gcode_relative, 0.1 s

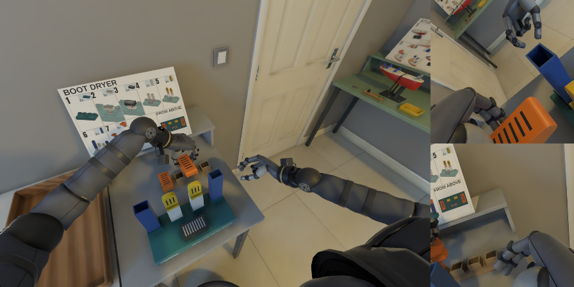R 452 -249 191, 22 78 -58, 96 -28 0, 28, tips 15 25 125, 24 68 126, 6 68 125, -10 40 66, -22 39 60. L 555 -60 218, 8 3 -100, -15 99 2, 39, tips 17 -14 126, 21 -68 125, 4 -67 124, -10 -40 66, -21 -39 60. Base. Camera 126 -26 750, 65 -23 -73, -33 -94 0

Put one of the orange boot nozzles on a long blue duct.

T1 G91 G1 X0.0 Y0.0 Z0.0 A0.0 B0.0 C0.0 S28.2
T2 G91 G1 X-15.9 Y-10.7 Z18.8 A0.3 B-1.4 C-0.1 S24.3
